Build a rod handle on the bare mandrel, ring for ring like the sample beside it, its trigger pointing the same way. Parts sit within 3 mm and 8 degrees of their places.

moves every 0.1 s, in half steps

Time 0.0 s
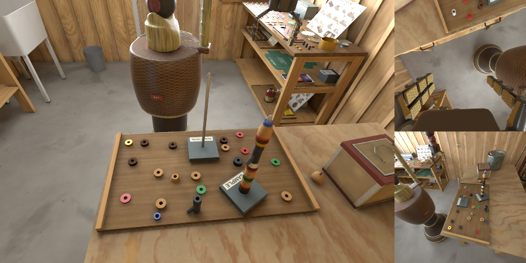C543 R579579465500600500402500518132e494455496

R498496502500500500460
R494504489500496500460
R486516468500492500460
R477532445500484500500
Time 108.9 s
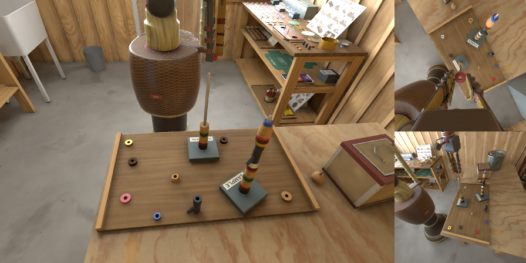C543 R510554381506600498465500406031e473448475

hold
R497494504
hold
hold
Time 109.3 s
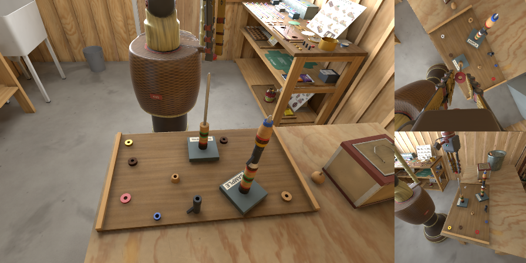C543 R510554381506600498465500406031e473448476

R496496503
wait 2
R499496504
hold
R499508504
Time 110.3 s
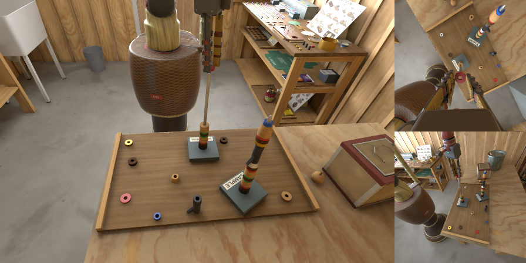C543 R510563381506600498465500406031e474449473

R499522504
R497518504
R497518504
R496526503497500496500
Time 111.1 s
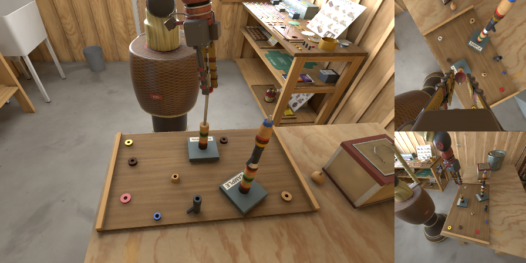C543 R509582381521597492465500406031e473451468

R493598507487500465500
R493598505490500473500e493528432
R495594505494500487500
R496582503497500496500
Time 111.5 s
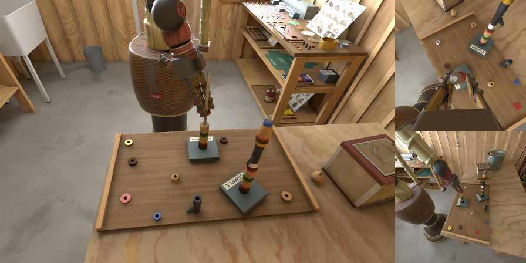C543 R508604382536592487465501406031e471456456

R499564504
R499542504
R499526504
R499514504500500498511
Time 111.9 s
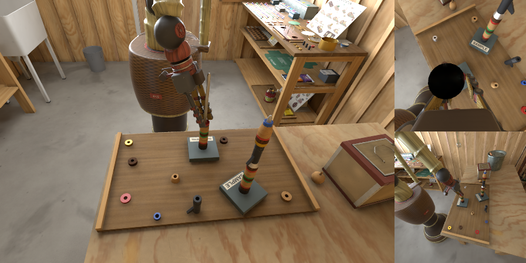C543 R508613382536592486465500406030e473461449

hold
R498498502500500500500
hold
R498498502
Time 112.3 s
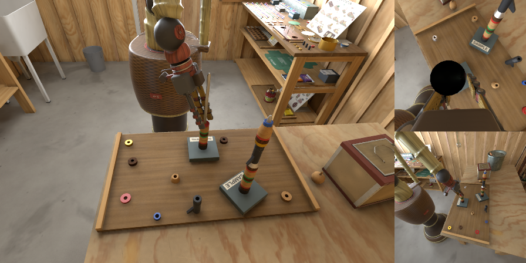C543 R508613382537592486465500406040e473462448

Re504498487
hold
hold
hold
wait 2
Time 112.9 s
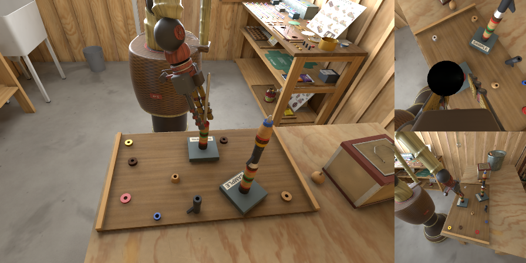C543 R508613382537592486465500406042e473462448

hold
R500498502
hold
R500498502
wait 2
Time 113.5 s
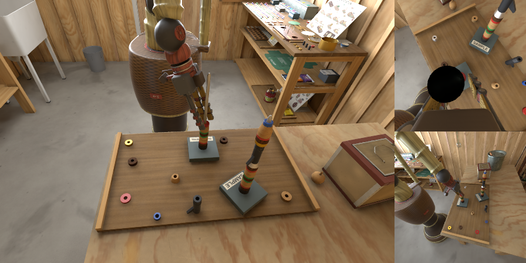C543 R509614381537592487465500406042e473462448

R477484509500500500504e488502518
R458474520
R450476537
R460490550501500504500
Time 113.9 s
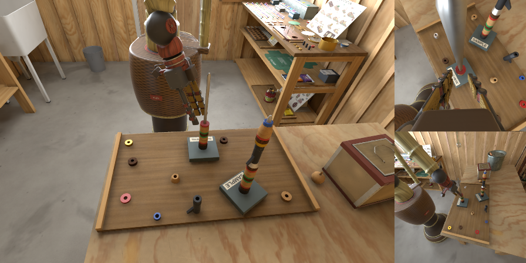C543 R502610385537592486465500406041e469460454

R488514560503500510500
R520530562506500515500
R551544554509500521500
R572552539509500523500
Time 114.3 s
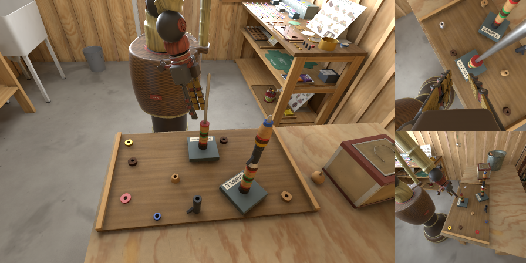C543 R505616398527596490465500406046e475459456

R581556518509500523500
R581554502509500523500
R575552488507500519500
R566548479504500514500
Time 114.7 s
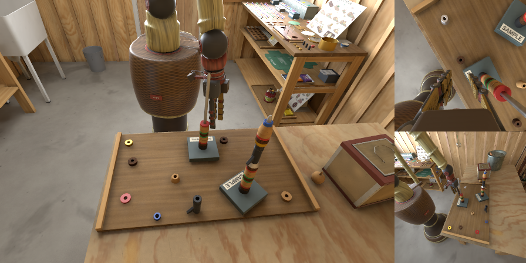C543 R523629398510599496465500406046e493468446

R546538482503502508500
R526524486
R511512492
R504504497
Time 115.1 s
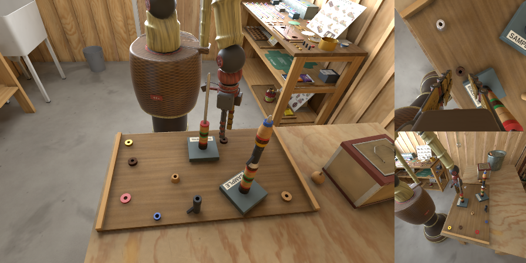C543 R531636394506600498465500406046e501475441

R502500502
hold
hold
R498496500
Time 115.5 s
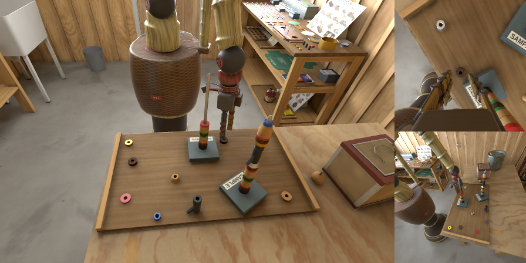C543 R531636394506600498465500406046e501476440

hold
hold
R500512502
R504528501
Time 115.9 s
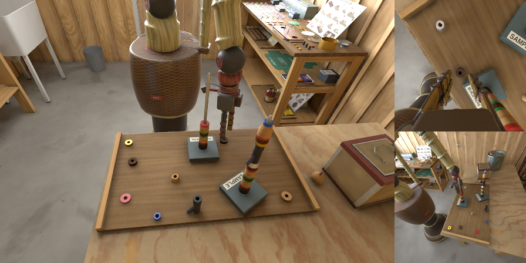C543 R531637394506600498465500407046e501476440

R502538502
R500536502
R498526502
R498514502498498498481
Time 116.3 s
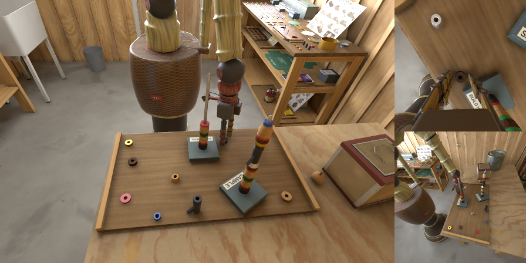C543 R532646394506600498465500406046e504482435

R498506502
R498502502500500500500
hold
hold
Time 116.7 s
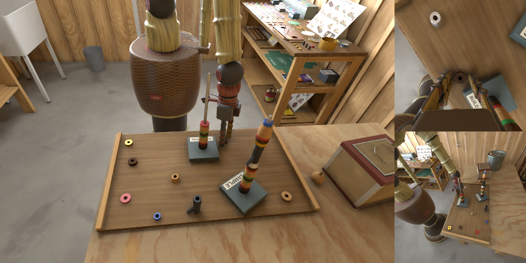C543 R532647394506600498465500406044e505483435

R498498502
hold
hold
hold
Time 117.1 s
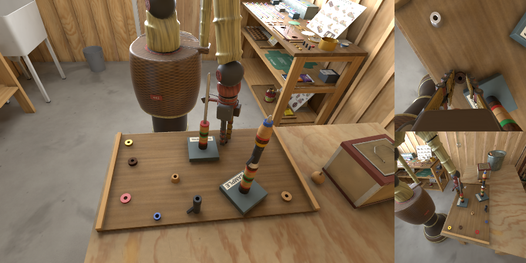C543 R532647394506600498465500406030e505483435

R498474500498500500495
R496446499
R495416495
R493402495
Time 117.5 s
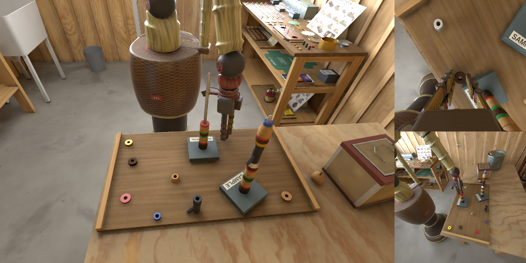C543 R531637393507600497465499406030e501476440

R495396491502500500500
R496396486
R498394484
R498394484
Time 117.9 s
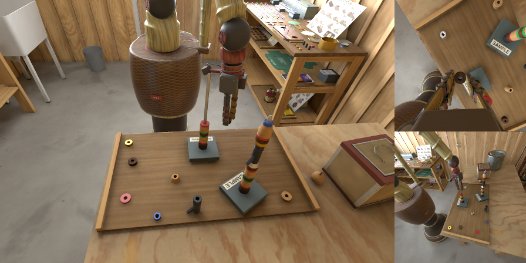C543 R531615390507600497465500406030e493465451

R496394484
R494396485
R492396483
R490396483
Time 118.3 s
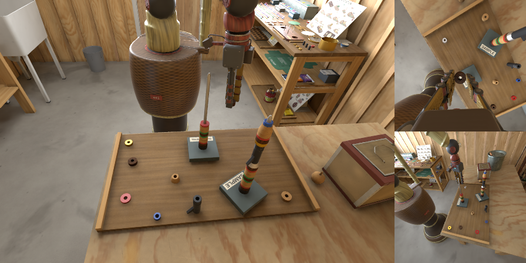C543 R530593386507600497465500406030e487457461

R482396484
R472400486
R462404487
R452408488
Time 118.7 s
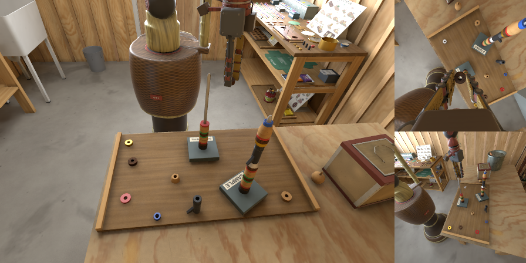C543 R524571383507600497465500406030e480452469

R444416491
R443430493
R453450496
R467468498
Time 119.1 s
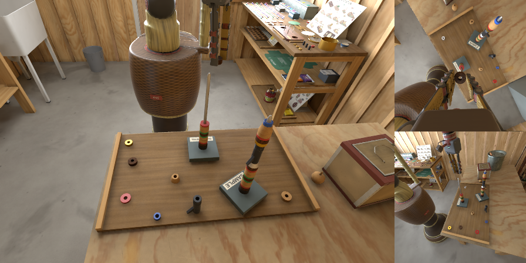C543 R513556381507600498465500406030e474449475

R482484500
R490490501
hold
hold
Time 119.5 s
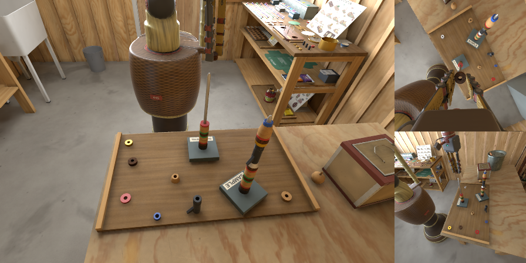C543 R510554381506600498465500406030e473449476

hold
R495520505
R493540505
R493544505
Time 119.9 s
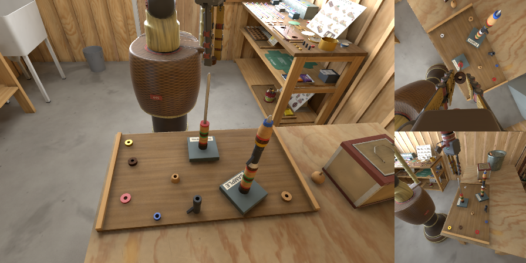C543 R510559381506600498465500406030e473449474

R496534503
R498526502
R499520504
R499518504
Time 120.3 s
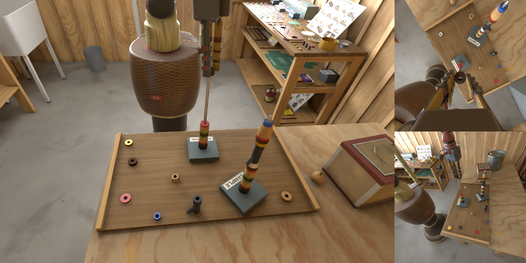C543 R510566381506600498465500406030e474450472

R497520504
R496528503497500494500
R496540503494500489500
R495562505491500479500
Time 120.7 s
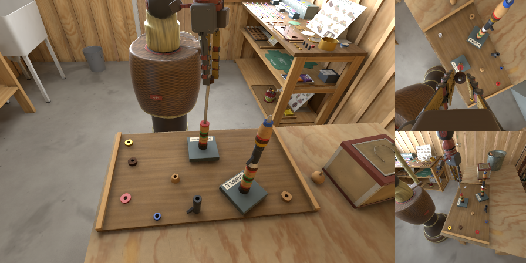C543 R510573381511599496465500406030e474451470

R495582505490500471500
R495592505488500467500
R497596504488500469500
R496594503491502479500
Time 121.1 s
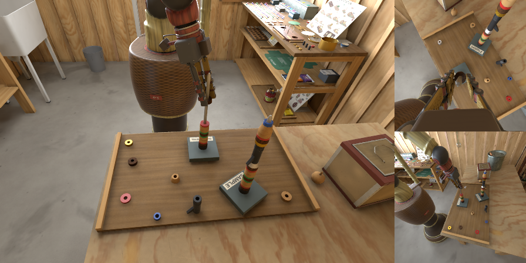C543 R509593381532594489465501406031e471454463

R498588502494500489500
R498570502
R498550502
R498530502
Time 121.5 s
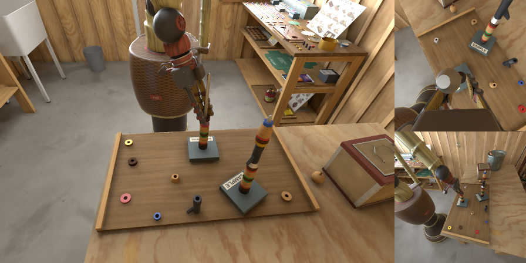C543 R508609381537592487465500406031e472461452

R498520502498502500511
R498508502
R498500502500500500500
hold
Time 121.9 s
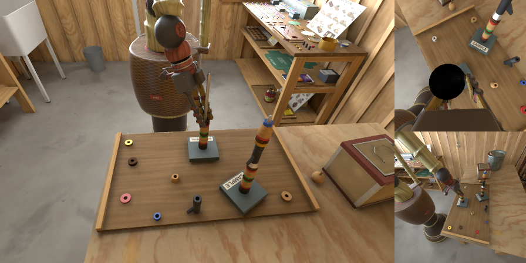C543 R508612381536592486465500406030e472462450

hold
hold
hold
hold
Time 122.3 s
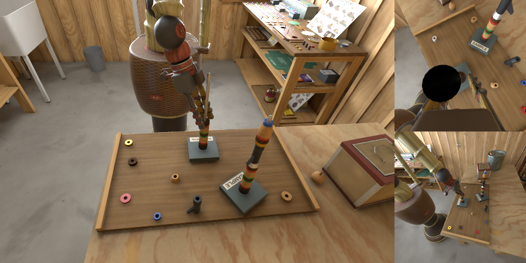C543 R508612381536592486465500406042e472462450

hold
hold
R479482511500500500504
R458470520
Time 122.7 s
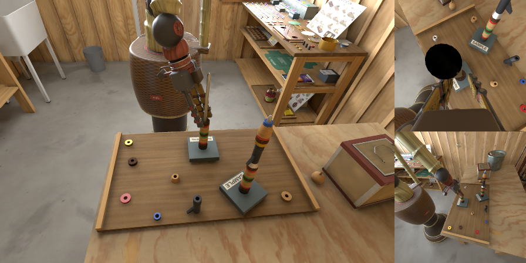C543 R506610382536592486465500406042e472462452

R448474537500500502500
R456488550503500506500
R488506560503500508500
R524520561503500510500
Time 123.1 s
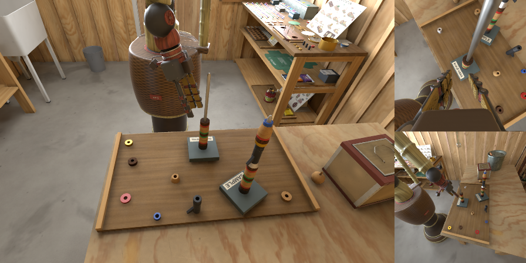C543 R500610393533594487465500406046e468458459

R560530557506500511500
R582534544506500513500
R591536532506500513500
R595534520506498513500
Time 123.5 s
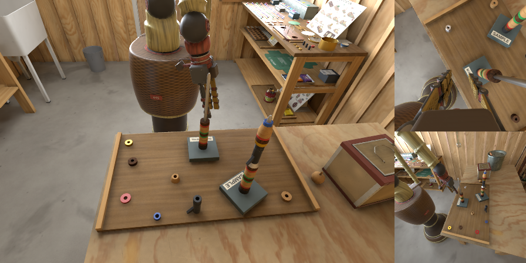C543 R518618401523597491465500406046e481459457

R596532510506498513500
R597532503506500513500
R598530497504502512500
R598530491503500510500
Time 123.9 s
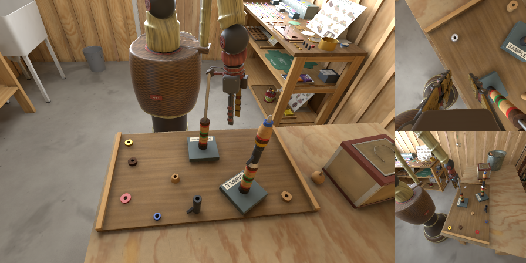C543 R540625401512599495465500406046e498467452

R597528487503500510500
R596530481503500508500
R594528478503500504500
R586528479
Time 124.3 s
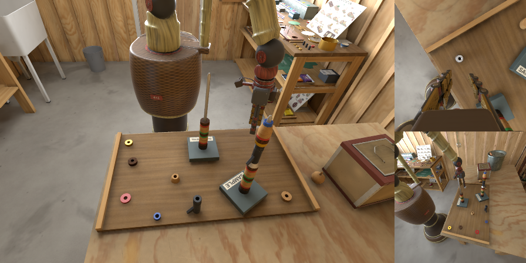C543 R562633396506600498465500406046e514478447

R562522482
R539514489
R519504493
R508500497
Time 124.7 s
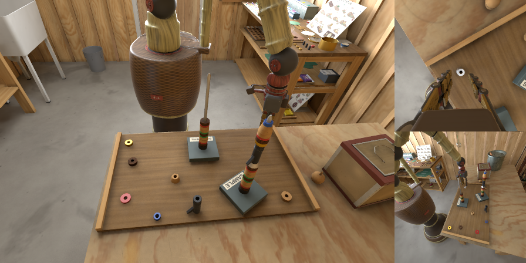C543 R570636394507600498465500406046e520485444

R502498500498500500500
R500498502
hold
hold
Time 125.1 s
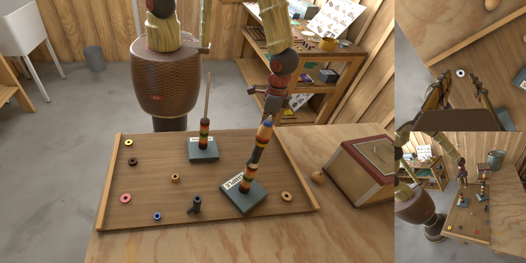C543 R570637394506600497465499406046e521485444

R500512502
R502528500
R502538500
R502536500
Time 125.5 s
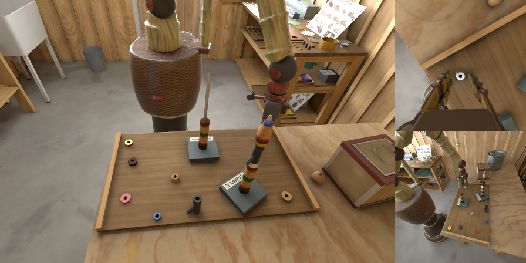C543 R571643393506600497465500406046e523489442

R500526502
R497516504500500498479
R498506502
R498502502500500500500
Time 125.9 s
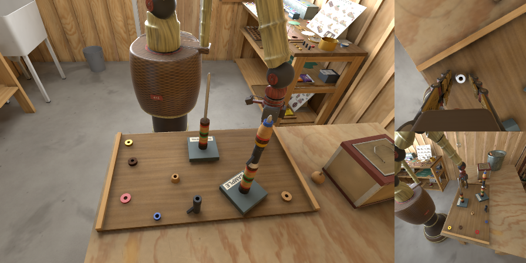C543 R571647393507600498465500406046e524492440

hold
hold
hold
hold
